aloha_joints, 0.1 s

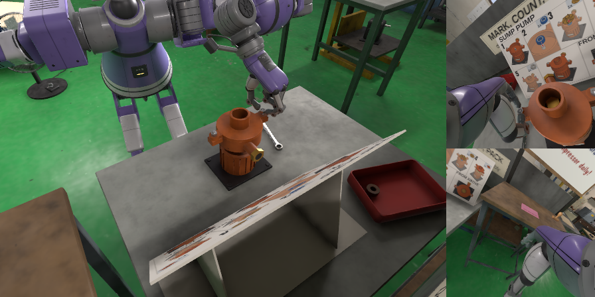R joints 26 83 50 112 87 -96 17, 420 -434 217, 0 0 -100, 100 0 0, 96, tips 15 -12 123, 21 106 124, 4 106 125, -13 107 122. L joints 147 60 -95 124 70 -96 90, 507 238 145, 0 -1 -100, -87 -49 1, 7, tips 18 -31 106, 18 -62 108, 7 -43 68, -10 -41 60. Torso joints 291. Base. Camera 959 -34 550, -66 24 -71, 36 93 -2
[2.559, 1.044, -1.651, 2.156, 1.221, -1.676, 1.563, 0.07, 0.018, -0.031, 0.106, 0.018, -0.062, 0.108, 0.007, -0.043, 0.068, -0.010, -0.041, 0.060, 0.455, 1.455, 0.876, 1.959, 1.521, -1.668, 0.299, 1.00, 0.015, -0.012, 0.123, 0.021, 0.106, 0.124, 0.004, 0.106, 0.125, -0.013, 0.107, 0.122, 0.291, 0.000, 0.000, 0.000]

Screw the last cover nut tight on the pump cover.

[2.581, 0.858, -1.711, 2.030, 1.318, -1.947, 2.055, 0.01, 0.018, -0.035, 0.106, 0.019, -0.056, 0.108, 0.007, -0.044, 0.075, -0.010, -0.040, 0.066, 0.455, 1.455, 0.876, 1.958, 1.522, -1.668, 0.299, 1.00, 0.015, -0.012, 0.123, 0.021, 0.106, 0.124, 0.004, 0.106, 0.125, -0.013, 0.107, 0.122, 0.291, 0.000, 0.000, 0.000]
